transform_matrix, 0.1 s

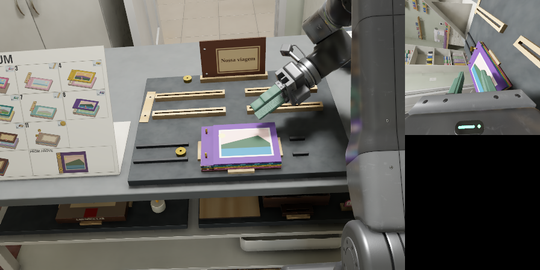R 505 126 986, -35 84 -42, 41 -26 -87, 40. Base. Camera -198 222 1586, 72 4 -69, -2 -100 -8
matrix: 0.839 0.413 -0.354 0.505 0.481 -0.259 0.838 0.126 0.254 -0.873 -0.416 0.986; gripper: 0.040
base: 0.000 0.000 0.000

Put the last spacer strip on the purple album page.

matrix: 0.644 0.628 -0.437 0.519 0.665 -0.176 0.726 0.162 0.379 -0.758 -0.531 0.987
